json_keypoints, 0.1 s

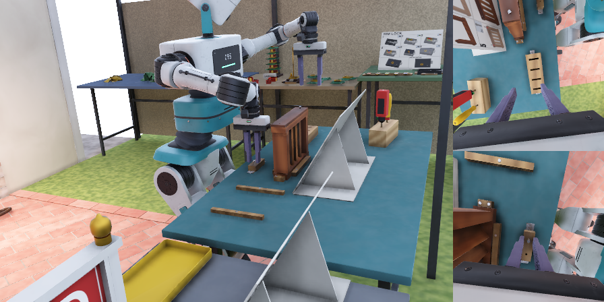R 255 -49 42, 0 0 -100, -100 -5 0, 24. L 346 348 263, 0 0 -100, -100 -4 0, 66. Base. Camera 942 -1405 577, -48 82 -31, 87 49 -8
{"right": {"points": [254.7, -49.2, 162.2, 276.4, -48.2, 42.2, 232.6, -50.3, 42.3]}, "left": {"points": [345.6, 348.4, 383.0, 303.2, 346.2, 262.8, 388.8, 349.6, 263.1]}, "base": [0.0, 0.0, 0.000]}

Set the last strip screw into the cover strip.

{"right": {"points": [254.9, -49.4, 162.0, 264.7, -49.0, 42.0, 244.7, -50.0, 42.0]}, "left": {"points": [345.5, 348.7, 383.0, 303.1, 346.4, 262.9, 388.7, 349.8, 263.2]}, "base": [-0.2, 0.0, 0.000]}
